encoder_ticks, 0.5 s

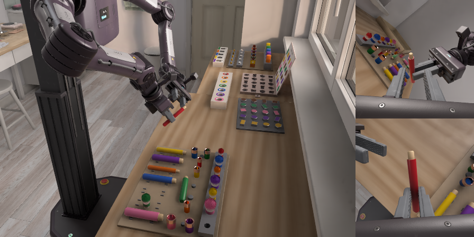R joints 75 55 -116 126 -26 -33 94, 373 -81 114, 33 38 -86, 70 -72 -5, 12. L joints 43 47 -112 90 39 39 -78, 382 20 132, 25 -97 7, -66 -12 74, 31. Torso joints 792. Base. Camera 626 -1067 692, -19 85 -50, 98 22 0
2905,2675,724,3481,1747,1677,3113,12,2535,2588,776,3071,2492,2495,1161,31,792,0,0,2048

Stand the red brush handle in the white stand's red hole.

2883,2622,732,3482,1798,1632,3047,0,2533,2584,777,3068,2492,2494,1160,31,792,0,0,2048
